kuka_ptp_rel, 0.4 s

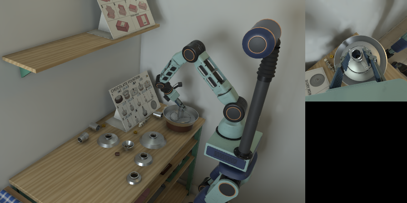R joints -7 41 -18 106 -33 53 133, 425 -224 944, -29 -57 -77, -89 45 0, 51. Torso joints 399. Base. Camera -223 1291 1897, 43 -75 -50, -85 -53 6

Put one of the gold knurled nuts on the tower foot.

PTP_REL {A1 -0.03, A2 -0.63, A3 -0.08, A4 0.18, A5 0.01, A6 0.33, A7 -0.29}
GRIP(62.2)
